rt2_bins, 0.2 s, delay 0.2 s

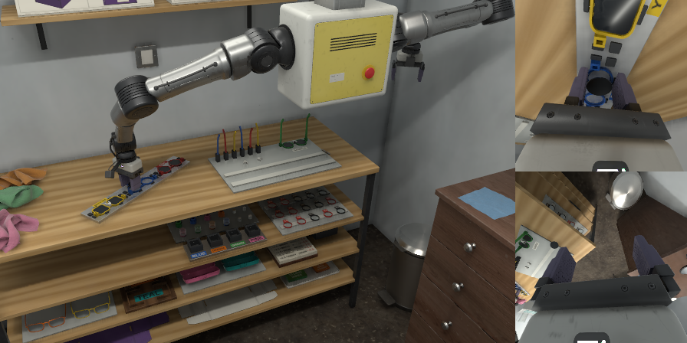R 241 -520 306, 0 0 -100, -57 -82 0, 94. L 312 616 44, 0 0 -100, 84 55 0, 41. Base. Camera -1198 810 959, 78 -36 -51, -42 -91 0

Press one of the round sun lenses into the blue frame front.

0 128 128 128 128 128 128 0 128 128 124 131 129 127 158 128 128 128
